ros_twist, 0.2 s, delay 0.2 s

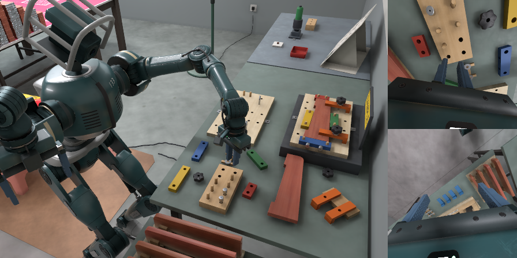R 350 -378 1087, 1 0 -100, 26 97 1, 110. L 568 138 869, -1 0 -100, -94 34 1, 23. Base. Camera 926 -588 1605, -46 65 -60, 83 56 -3

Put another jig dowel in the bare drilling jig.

right_twist: {linear: {x: 0.000, y: 0.000, z: 0.000}, angular: {x: 0.00, y: 0.00, z: 0.00}}
right_gripper: {position: 0.110}
left_twist: {linear: {x: 0.017, y: -0.038, z: -0.027}, angular: {x: 0.00, y: 0.00, z: 0.00}}
left_gripper: {position: 0.023}
cmd_vel: {linear: {x: 0.000, y: 0.000}, angular: {z: 0.00}}
